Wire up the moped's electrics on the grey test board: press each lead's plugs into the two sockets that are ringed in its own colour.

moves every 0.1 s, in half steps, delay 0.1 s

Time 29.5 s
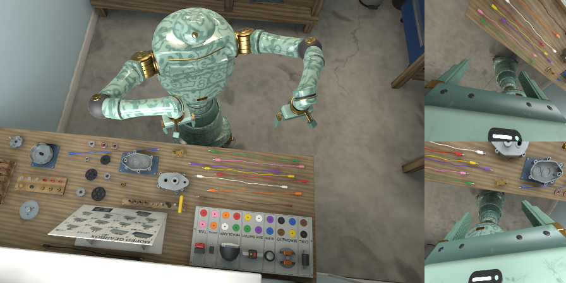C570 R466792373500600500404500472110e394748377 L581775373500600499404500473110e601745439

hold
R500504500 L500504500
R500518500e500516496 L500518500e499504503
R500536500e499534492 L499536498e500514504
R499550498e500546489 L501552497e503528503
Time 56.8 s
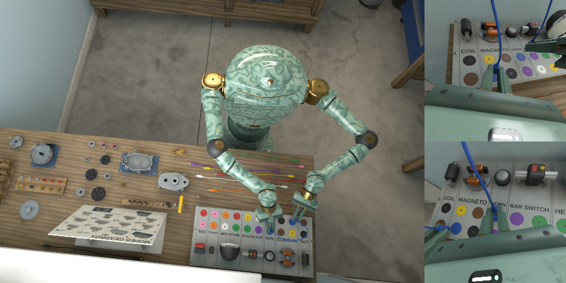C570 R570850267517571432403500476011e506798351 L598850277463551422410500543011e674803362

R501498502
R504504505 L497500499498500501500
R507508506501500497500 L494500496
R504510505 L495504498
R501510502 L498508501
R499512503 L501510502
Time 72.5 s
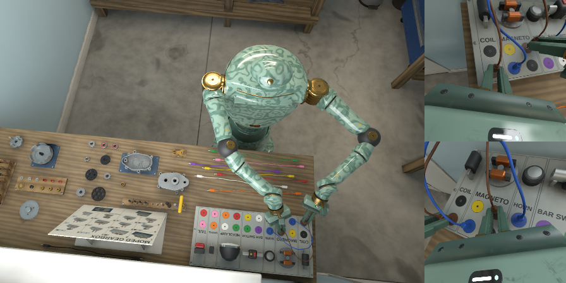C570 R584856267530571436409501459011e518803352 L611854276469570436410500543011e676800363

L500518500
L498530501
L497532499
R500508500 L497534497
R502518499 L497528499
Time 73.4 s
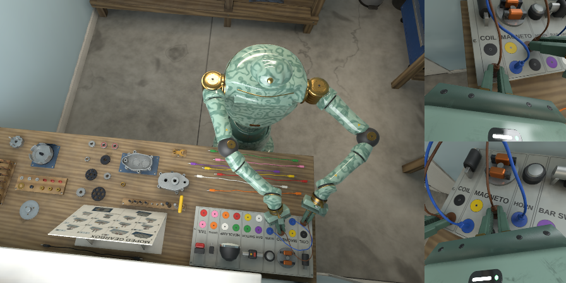C570 R584858267530570435409501459011e519805353 L611857276469569435410500543011e676802363

L498504501
R500522496 L498500501
R499518498 L498498501
R499510498
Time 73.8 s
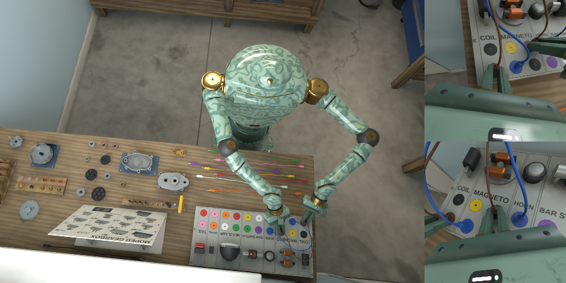C570 R584858267530570435409501459011e518805353 L611857276470570435410500543011e676802363

R500504500 L499498503
R500500500 L499498503
hold
R500498500
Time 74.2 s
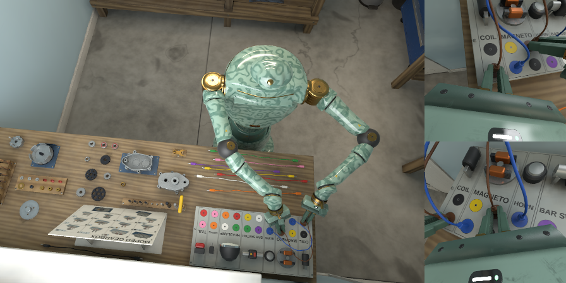C570 R584858267530571436409501459011e518804353 L611857276469570436410500543011e676802363

hold
hold
R501498502500500500510 L499498503500500500510
R501498502500500500509 L499498503500500500509
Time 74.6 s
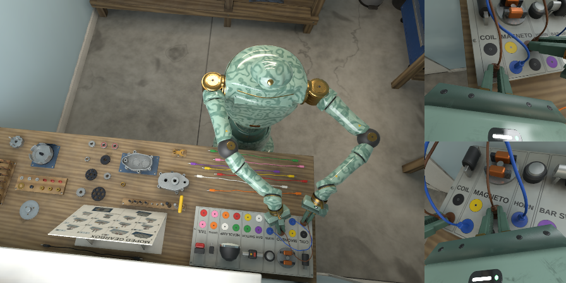C570 R584858267530571436409501459021e518804353 L611857276469571436410500543021e676802363

L501498502
hold
R490486514 L506484515502502499500e510484509
R475460543501498504500 L513458542503504497500e527470526
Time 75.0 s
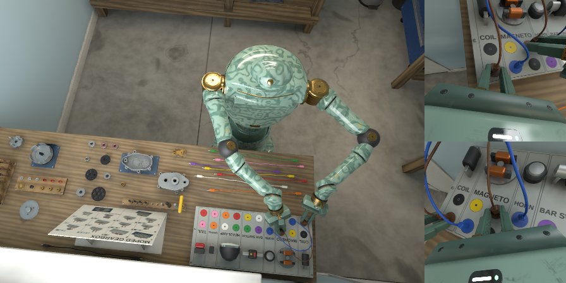C570 R584858267530571436409501459020e518804353 L611856277469571436410500543020e676802363

R454446566505494509500 L512446562505508492500
R437456577512488515500e406428498 L498458565509512484500
R425474574516484520500 L485476559513518478500
R421486569519482523500 L477486553514522474500
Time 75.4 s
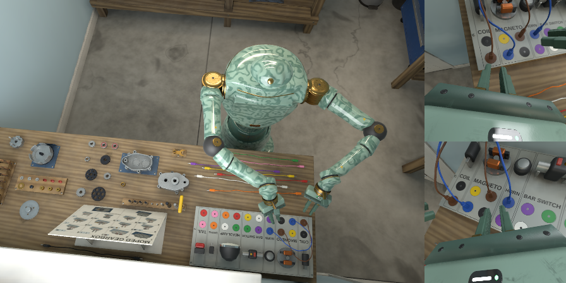C570 R574849280528576441411496454020e502792351 L612847288471576442413505549020e681795368

R420492568520482525510 L472490551516522473510
R422492567520482525500 L471492549516522473500
R422494567520482525500 L471494549516522473500
R424496564520482525500 L470498547516522473500
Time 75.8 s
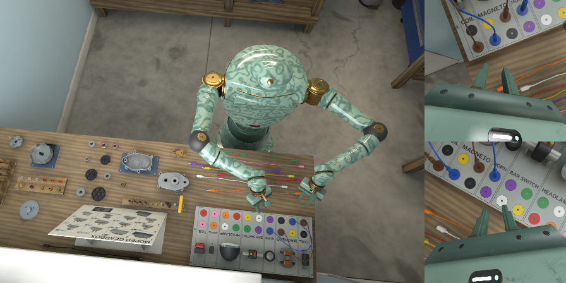C570 R556847295519588456421488440030e484782355 L606846300480587456426516565030e676788365

R424498564520482527500 L472498546516522473500
R425498562520480527500e459470522 L472498545516522473500
R425498562520480525500 L472498545516520473500
R425500562520482525500 L472498545516520473500
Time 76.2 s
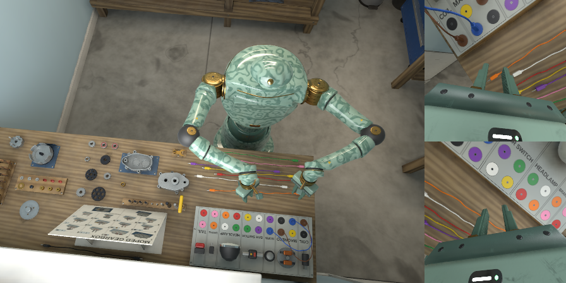C570 R540846308508595470433483428030e474777359 L600846309492594468440521577030e668782359

R425500562518482525500 L472498545514522476500
R427500561519482527500 L471500543514522476500
R427502561520482527500 L471502543516522473500
R428504560520480525500 L471504543516522473500
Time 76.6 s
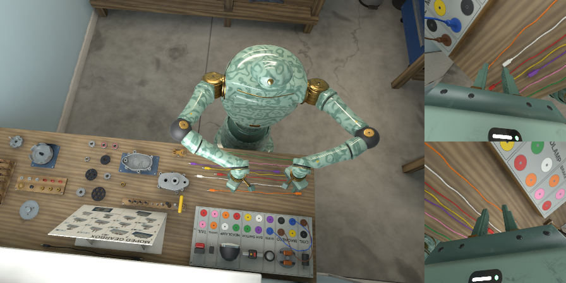C570 R525846320494598482446481418030e467773364 L594846318506597478457522588030e657777354

R428506559520480525500 L471504543516522473500
R430506558520482525500 L473506542514520474500
R432508557519482527500 L475508541514520474500
R433510556519482527500 L474512539516522475500
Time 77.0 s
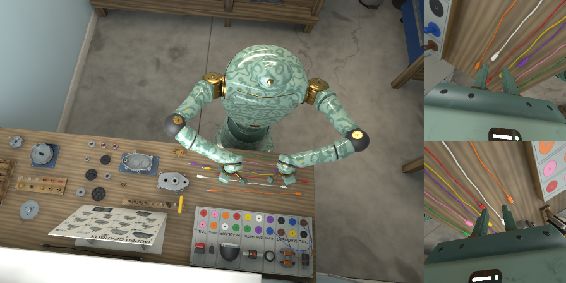C570 R512848330481598491459484410030e463772367 L589847326520597486473520594030e647773350

R435514556520482525500 L476514539516522475500
R436516553520482525500 L475514537514522474500
R438518551518480525500 L475516537514522474500
R440518550518480525500 L475518537514520474500
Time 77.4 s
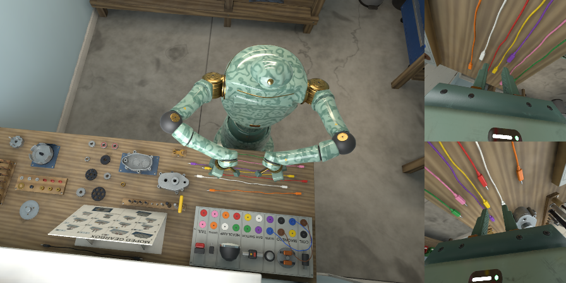C570 R499851341464593499474489404030e459770370 L584850333537593491492512599030e632772347

R441518549518482525500 L477520536514520476500
R444518546517484524500 L480518533514520476500
R458514537513488519500e494510500 L484514527510516481500
R476508522509492512500e491516499 L491508516507508489500
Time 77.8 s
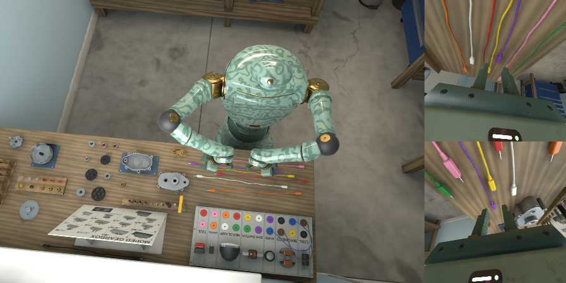C570 R486855351448585504489498401030e457771371 L579854341553585494509501600030e614774347

R491502510e494512500 L496502508
Re497508499 L501500502
L500500500500502500500
L500498500
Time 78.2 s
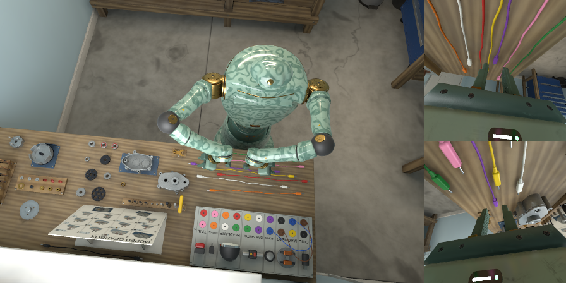C570 R485855352446584505490499400030e456773371 L578854341554584495510500600030e612774347

hold
hold
hold
R500498500
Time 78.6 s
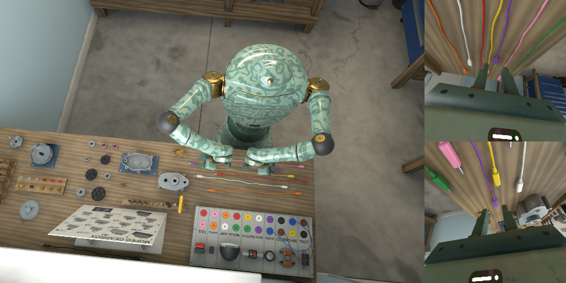C570 R485856352446584505490500400030e456773371 L578855341554584495510500599030e612774347

L502498499
R502500499
hold
hold
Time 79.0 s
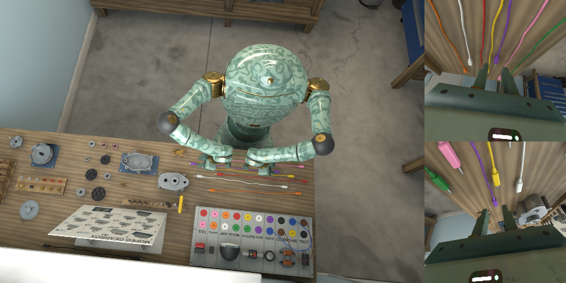C570 R485856352446584505490500400030e456773371 L579855341554584495510500599030e612774347

R480516503502500516496 L517516500499500485496
R459532504503500531500e518532474 L536534500496500472500
R460536502505500530500e512550474 L535538498495500470500
R471530502503500520500e506548483 L525530499496500478500
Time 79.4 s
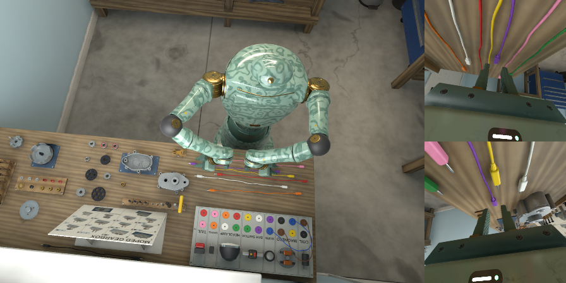C570 R480860352435576506490500400026e458776368 L583859341564576494510500599026e608776347

R484524504500500511500e503530490 L515522501
R491518503500500504500e502520495 L509518501500500496500
R494518502499500503500e502516495 L507518502
R496518501e497516499 L504518500
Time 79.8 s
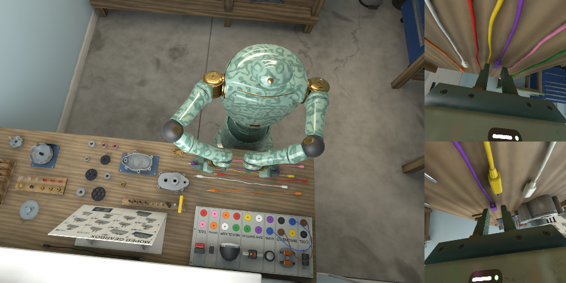C570 R477865352430571507490500401026e459783365 L586864341570571493510500599026e604780347

R498510501e496510501
R498504501500500500474e498504501 L503506501500502500475
hold
hold
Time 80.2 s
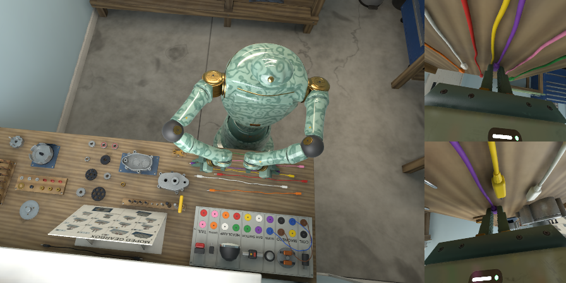C570 R476866353429570508490500401011e459785365 L587865340570570492511500599011e604782346

R499504496
L501506502
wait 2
R515482484491506488500 L497484492497492514500
R531458469483512476500 L496462482491484527500
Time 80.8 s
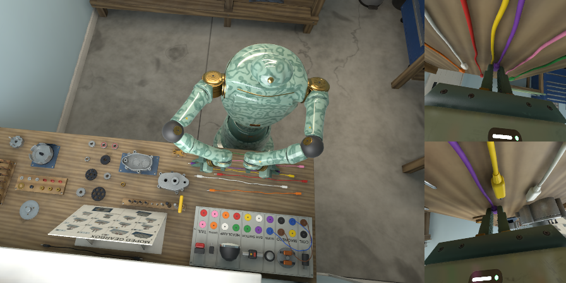C570 R477866352431572507488498401011e459784366 L586864340569572493509501600011e605780346

R543444465479516472500 L494446477486482533500
R544442469479518472500 L494444479486482531500
R543448465479518472500 L491448476486482531500
R545452460479518472500 L492454471486482531500
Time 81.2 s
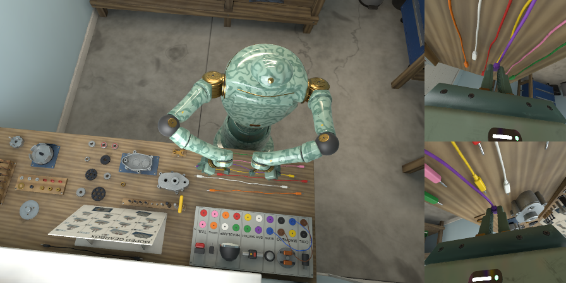C570 R485855345446584503477489403011e455778369 L585855336553584492497511599011e616773347

R549458454480516473500 L492458467486482531500
R554460450480516473500 L491462465486482531500
R557466445479516472500 L490468461486482531500
R557470441479518472500 L489472459486484531500
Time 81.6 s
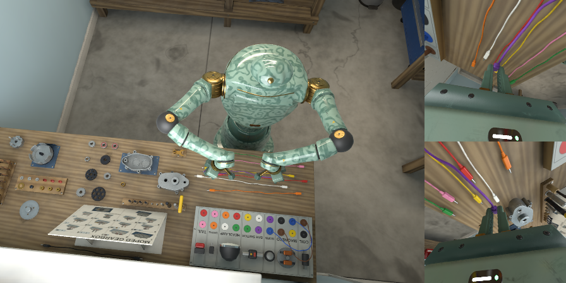C570 R496847335464593496462481410011e454775371 L583846329535593489481518596011e628768348

R558474438479518472500 L490474455486484531500
R561476435479516472500 L489476453486482533500
R563480434479516472500 L489478453486482533500
R564482432479516472500 L487480452486484531500
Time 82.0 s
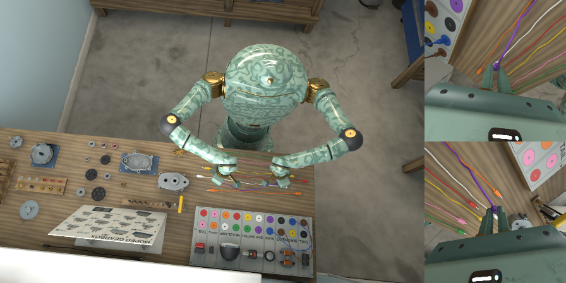C570 R508841322482597486447478418011e457775369 L581841319514597483464521591011e638769350

R564482430479516472500 L487480452486484531500
R566482429477516472500 L488482449486482531500
R566484429477516472500 L488482449484482531500
R567484428477516472500 L488484449484482531500
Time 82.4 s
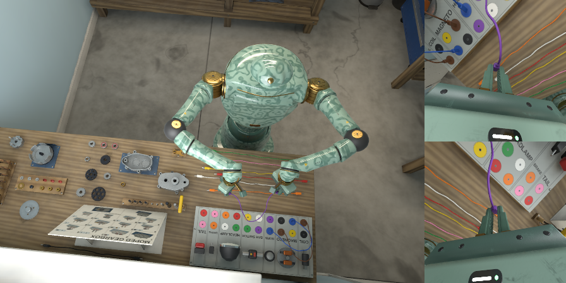C570 R524837306501596471431480430011e464779363 L578837307493596472447520582011e647773350

R567486428479516472500 L488484449486484531500
R567488426479518472500 L487484447486484531500
R567488426477518472500 L485486448486482531500
R567490426477516472500 L487486447485482533500
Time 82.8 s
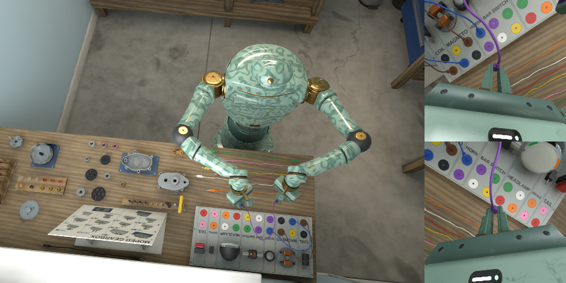C570 R536835292514590459421485441011e470782360 L575834297478590462435516574011e651777351

R567490428477516472500 L488488449485482533500
R567494428477516472500 L488492449484484531500
R567504428478516474500 L486502450486484531500
R562518432480516475500 L487516452487484528500
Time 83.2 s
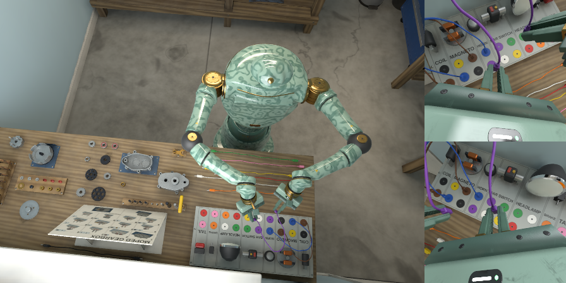C570 R552833275526577442411495454011e482790354 L572832285463577448422505563011e654785350

R543546454485512482500 L490544467491488521500
R520570480 L495568487
R505576496 L498574501497498503500
R501564502 L499562503
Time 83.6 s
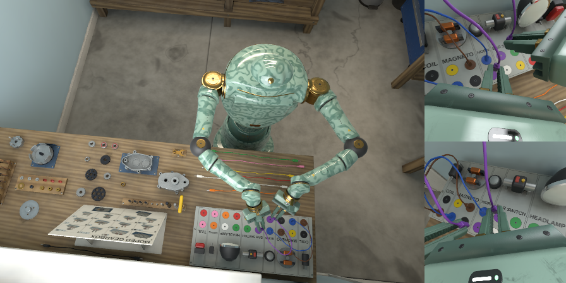C570 R558843269529571436409500459011e488797352 L571842280459571443419500559011e654792349

R500540504 L501540504
R499520503 L501520502
R499506503
hold
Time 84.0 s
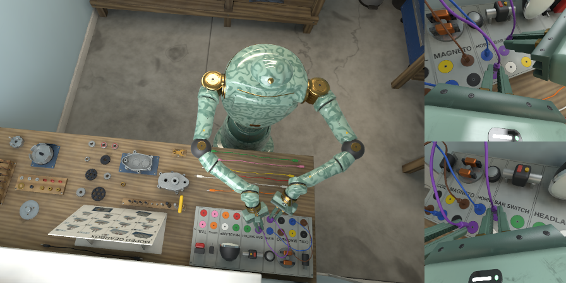C570 R558851269529571436409500459011e488802353 L571850280459571443419500558011e654798349

hold
hold
hold
R501498502499500498500
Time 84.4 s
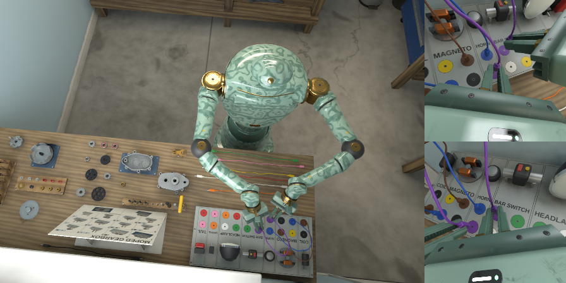C570 R558851269528571436409500459011e489802353 L571850280459571443419500558011e654798349

R499498503 L499498503
L500498504
hold
hold
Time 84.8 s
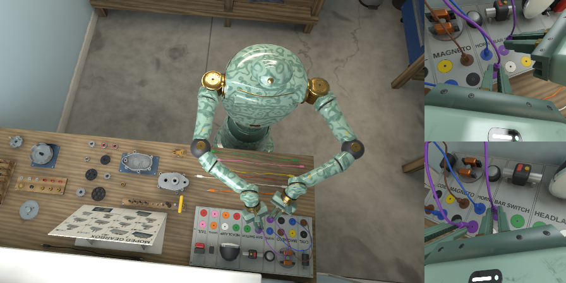C570 R557851269529571436409500459011e488803353 L571850280459571443419500558011e654798349

hold
hold
hold
R501506502 L501508502
R501514502 L501516502
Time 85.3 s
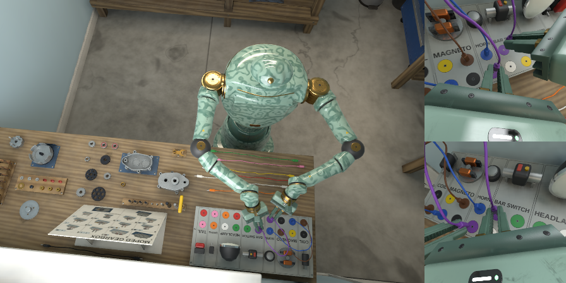C570 R557851269529571436409500459011e488803353 L571850281459571443419500558011e654798349

R501518502 L501518502
R498514501 L501514502
R498510501 L499512503
R501508502e504498499 L499510503
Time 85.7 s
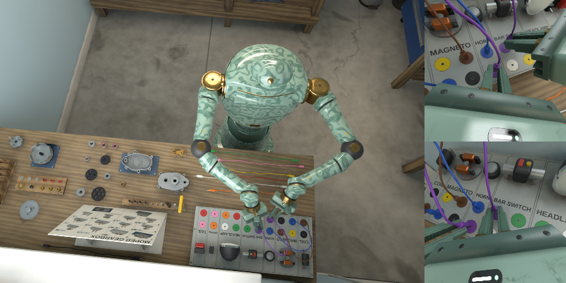C570 R557854269529571436409500459011e488805353 L571853281459571443419500558011e654800349

R501508502 L500508500
R500506500 L500506500
R500506500
L501504502502500499500
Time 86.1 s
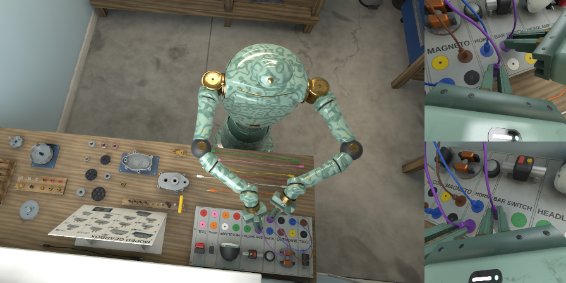C570 R557855269529571436409500459011e488805353 L571855281459571442419500558011e654801349

hold
hold
L498514501
L497526499
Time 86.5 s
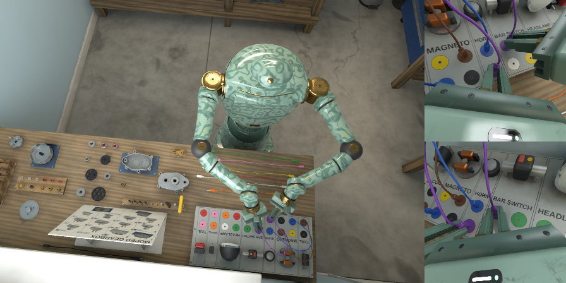C570 R557856269529571436409500459011e489805353 L571855281459571443419500558011e654802349

L497530499
R500504500 L497528497
R502514499 L497528497
R501528497
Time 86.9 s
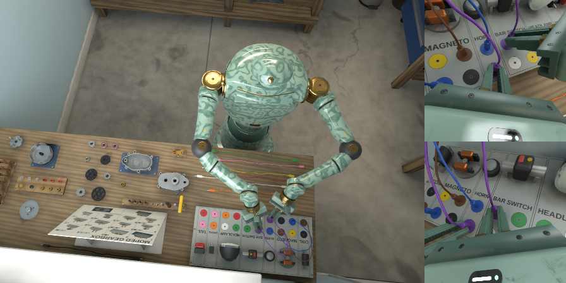C570 R557856269529570435409500459011e489805353 L571857281458570442419500558011e654804350

R503532497 L497522499
R502532495 L497516499e494494496
R502528495 L498510501
L498504501
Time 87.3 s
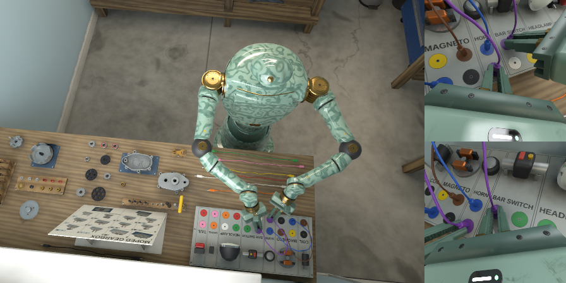C570 R557858269529570435409500460011e489807353 L571857281459570441418500558011e654803349

R501524497 L498500501
R499518498 L498498501
R499512498
R500504500
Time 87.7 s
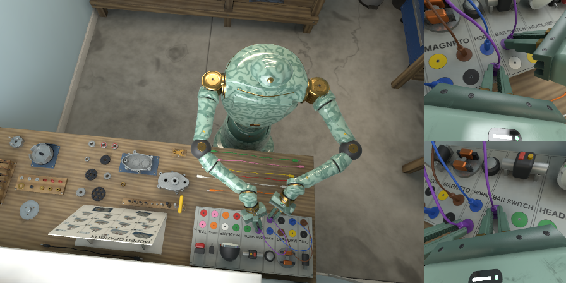C570 R557858269530570435409501459011e488807353 L571857281459571443419500558011e654802349

R500502500
R501500502
R501498502503500501500
hold
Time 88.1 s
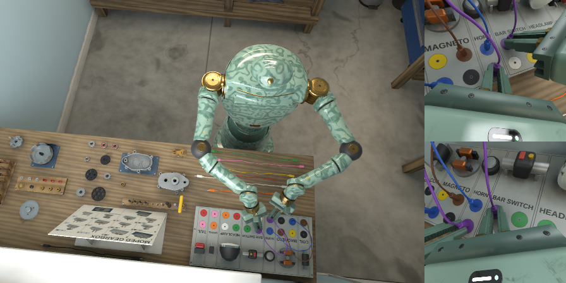C570 R557858269529571436409501459011e488806353 L571857281459571443419500558011e654802349

hold
hold
R501500502500500500510 L501498502500500500510
R501500502500500500509 L501498502500500500509
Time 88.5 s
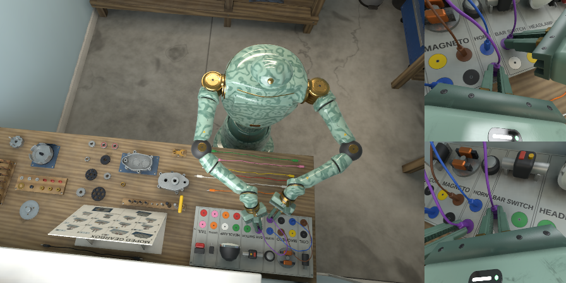C570 R557857269529571436409501459011e489806353 L571857281459571443419500558013e654802349

hold
hold
R498494505 L502496506
R486470531501498502500 L517472528501502497500
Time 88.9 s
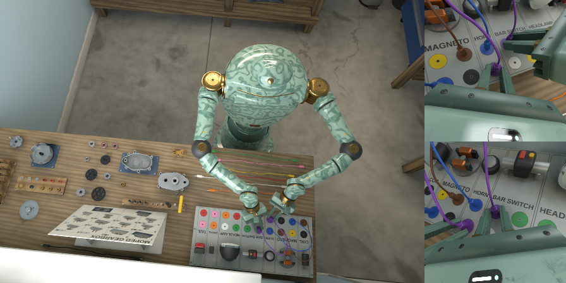C570 R557857270529571436409501459020e488806353 L571857281459571443419500558020e654802349

R472448562504496505500e436454513 L534448551502504495500
R463448584509490514500 L540446568505510485500
R459464592516484520500 L536464574511516477500
R458482590520482525500 L532482569513520472500
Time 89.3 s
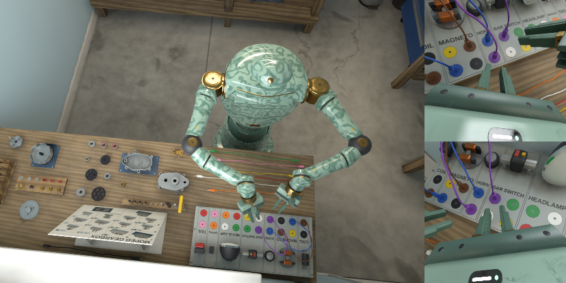C570 R551848285527577442412495453020e476796356 L578847294462577448423505564020e663793354

R459490585520480527510 L528490564515522471510
R461494585520480527500 L525492563514520469500
R463496584522480526500 L525494563514520469500
R464498581522480526500 L523496562514522469500
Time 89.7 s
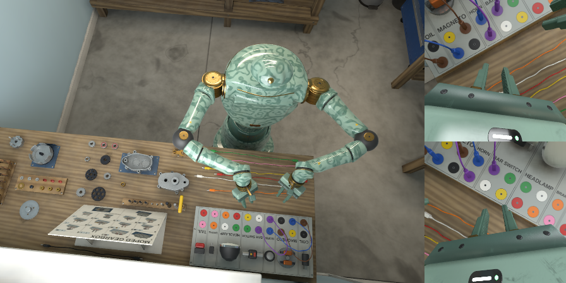C570 R543846300520587454420488442030e469790359 L583846305472587459433513573030e664787355

R463498580521480528500 L524498559514522469500e490462502
R463498580521480528500e490460512 L522498560514520469500
R463498580520480527500 L522498560514520469500
R465498579520480527500 L521498558514520469500
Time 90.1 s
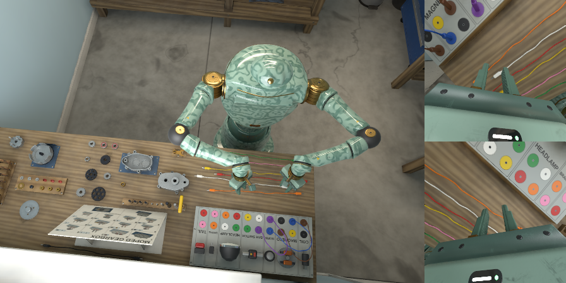C570 R535846318507595470434482427030e465781362 L588845318488595472450518585030e662778356

R465502579521480528500 L523500558514520469500
R466504574521480528500 L523502556514520469500
R466504574520480527500 L521504556514522469500
R466504574520480527500 L521504556514522469500
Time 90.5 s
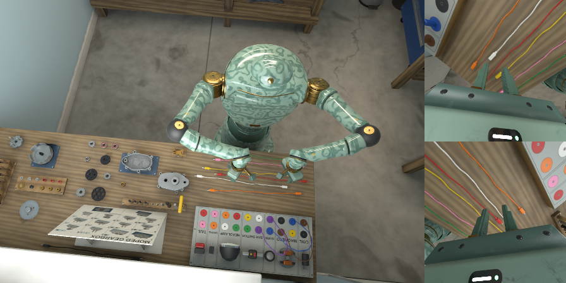C570 R527847333491598483449481416030e465776364 L593846330505598482467519593030e658772355

R466506574520480527500 L521506556514520469500
R469510573520480527500 L519508553512520470500
R469512571520480527500 L519512551512520470500
R468516569521480528500 L521514550515520471500
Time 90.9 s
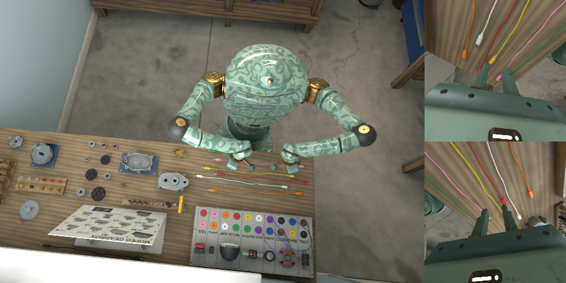C570 R520849348475597494465485408030e467772364 L597848341525596489485515598030e650768354

R469516567521480528500 L520516548515520471500
R472518563520480527500 L518518549512520470500
R472520563520482527500 L517520547512520470500
R473522561518482525500 L517520545513518472500
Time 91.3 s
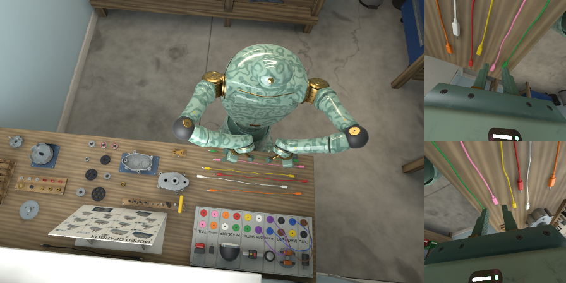C570 R515852360459591501479492403030e472770363 L601851350541591493500508600030e643766352

R477518553516484522500 L514518539513516476500
R485512535512488515500 L510512526507512485500
R492506520 L506506515504506492500
hold
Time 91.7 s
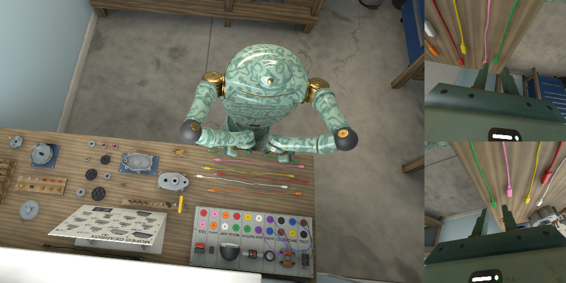C570 R511856369446584505490499400030e479770360 L603855356553584494511500599030e632767349

R499500503501500502500
hold
hold
R482512502502502512496 L516512498497502486496
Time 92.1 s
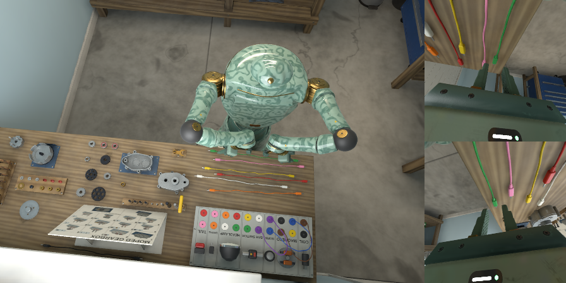C570 R510856369446584505490500400030e480770359 L603855357554584494511500599030e632767349

R465526504503502525500 L531526497497502474500
R462532506503502526500 L533532496497502474500
R470530505502502523500 L529530498497502480500
R481522505501502515500e519526489 L522522501499502485500
